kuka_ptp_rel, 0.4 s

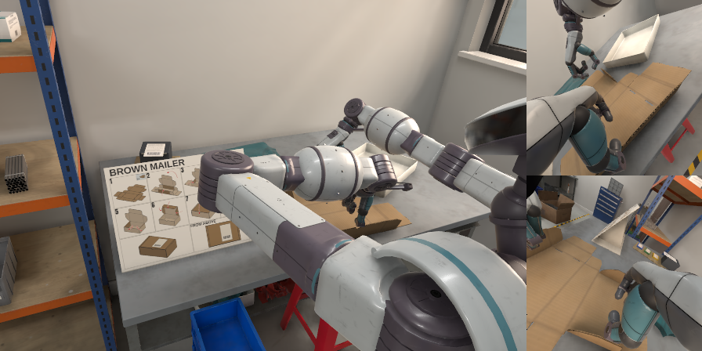R joints 105 22 -60 35 99 -89 -75, 935 -203 98, -7 0 -100, 6 100 0, 14, tips 25 34 133, 26 83 135, 9 54 92. L joints 117 19 -98 111 51 -80 81, 651 -136 84, -4 9 -100, -96 26 6, 24, tips 24 -27 133, 25 -89 135, 9 -54 93. Torso joints 417. Base. Camera -126 542 800, 79 -35 -51, -38 -92 6

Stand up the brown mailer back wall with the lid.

R: PTP_REL {A1 0.03, A2 -0.03, A3 -0.01, A4 -0.06, A5 -0.01, A6 -0.01, A7 -0.01}
R: GRIP(13.9)
L: PTP_REL {A1 1.83, A2 1.78, A3 -1.77, A4 0.94, A5 -0.84, A6 8.37, A7 -14.14}
